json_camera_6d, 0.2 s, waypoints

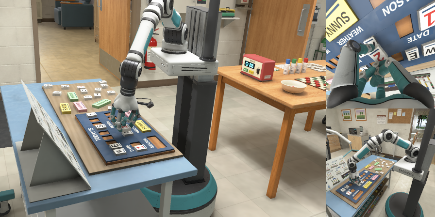R -167 74 1418, -17 90 41, -82 11 -57, 35, tips 0 -37 146, -20 7 93, 12 17 148, -11 17 148, 13 4 122. Base. Camera 684, 7 -93 -37
{"arm": {"position": [-0.167, 0.074, 1.418], "rotation": [0.550, 0.432, -0.715, -0.818, 0.107, -0.565], "gripper": 0.035, "thumb": [0.000, -0.037, 0.146], "index": [-0.020, 0.007, 0.093], "middle": [0.012, 0.017, 0.148], "ring": [-0.011, 0.017, 0.148], "little": [0.013, 0.004, 0.122]}, "base": [0.000, 0.000, 0.000]}

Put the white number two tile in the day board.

{"arm": {"position": [-0.135, 0.092, 1.381], "rotation": [0.488, 0.438, -0.755, -0.855, 0.068, -0.514], "gripper": 0.021, "thumb": [0.000, -0.028, 0.143], "index": [-0.020, 0.007, 0.093], "middle": [0.010, 0.010, 0.145], "ring": [-0.008, 0.009, 0.144], "little": [0.014, 0.005, 0.121]}, "base": [0.000, 0.000, 0.000]}
